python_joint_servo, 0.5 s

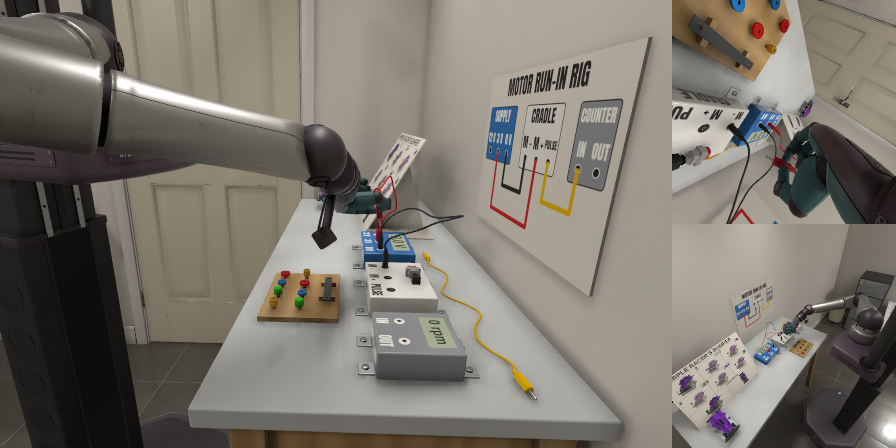R joints 57 100 74 106 137 -33 12, 515 183 153, 67 68 -30, -74 58 -34, 0, tips 17 36 105, 19 54 107, 7 45 63, -10 43 56, -22 41 51. Torso joints 787. Base. Camera 628 -470 315, -28 92 -28, 95 30 1
arm.servo_j([0.986, 1.742, 1.290, 1.848, 2.388, -0.576, 0.214])
arm.gripper.move(0.000)
arm.move_thumb(0.017, 0.036, 0.105)
arm.move_index(0.019, 0.054, 0.107)
arm.move_middle(0.007, 0.045, 0.063)
arm.move_ring(-0.010, 0.043, 0.056)
arm.move_little(-0.022, 0.041, 0.051)
torso.move(0.787)
base.move(0.000, 0.000, 0.000)

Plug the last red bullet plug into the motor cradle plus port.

arm.servo_j([0.684, 1.523, 1.284, 1.828, 2.171, -0.811, 0.002])
arm.move_thumb(0.020, 0.053, 0.096)
arm.move_index(0.023, 0.038, 0.094)
arm.move_ring(-0.010, 0.042, 0.056)
arm.move_little(-0.021, 0.041, 0.051)
